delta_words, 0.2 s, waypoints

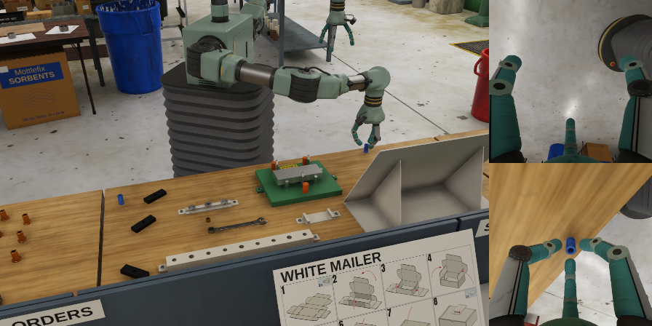R 421 747 1357, -1 100 0, -33 0 94, 30, tips 0 -23 147, 20 12 147, -20 11 146. L 394 553 1938, 0 100 0, -35 0 -94, 142, tips 0 82 147, 71 -41 147, -71 -41 147. Base. Camera 788, -2 52 86, 100 3 0

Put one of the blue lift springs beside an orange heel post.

R down 8 away 1 close 1t500499500i500500500m500500500 L right 0 tipaway 0 B500500500
